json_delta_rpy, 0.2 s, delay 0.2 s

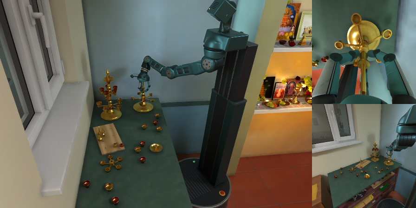R 296 -511 170, -1 0 -100, -87 -49 0, 22, tips 0 -21 153, 16 9 153, -16 9 153. Base. Camera 980 967 1019, -41 -75 -51, -89 46 3

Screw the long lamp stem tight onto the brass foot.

{"arm": {"position": {"x": 1.1, "y": 0.3, "z": 0.3}, "rotation": {"roll": 0.2, "pitch": 0.0, "yaw": -22.3}, "grip": 0.03, "thumb": {"thumb_x": 0.0, "thumb_y": 2.3, "thumb_z": -1.0}, "index": {"index_x": -3.2, "index_y": -2.1, "index_z": -1.6}, "middle": {"middle_x": 2.9, "middle_y": -2.0, "middle_z": -1.8}}}
